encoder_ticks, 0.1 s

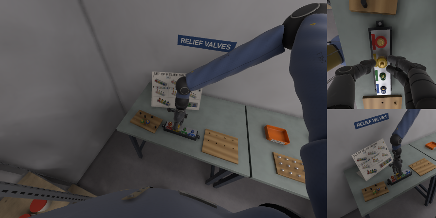R joints 101 17 -130 115 -52 -5 -158, 612 -40 77, 1 0 -100, 94 -34 0, 28, tips 0 -26 177, 15 25 178, -15 24 179. Torso joints 864. Base. Camera 135 4 825, 63 8 -77, 12 -99 0
3197,2246,569,3356,1453,1987,253,28,0,-26,177,15,25,178,-15,24,179,864,0,0,2048

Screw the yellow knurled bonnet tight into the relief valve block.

3197,2246,569,3356,1453,1987,254,21,0,-21,177,15,19,178,-15,18,179,864,0,0,2048
